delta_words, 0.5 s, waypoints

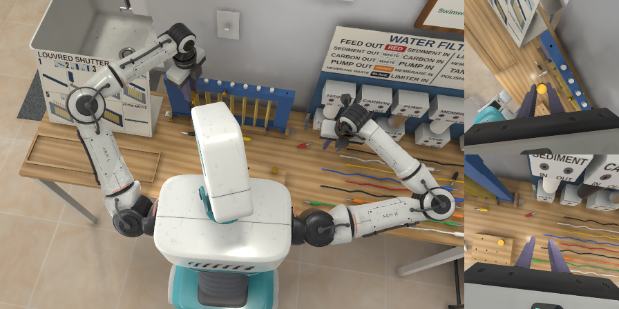R 334 1122 553, 2 99 16, 99 0 -16, 34. L -129 1031 697, 0 100 0, 55 0 84, 26. Base. Camera 2106, 0 91 42, 100 0 0

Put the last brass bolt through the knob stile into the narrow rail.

R right 0 L left 64 up 36 away 66 ccw 22 close 12 B500500500
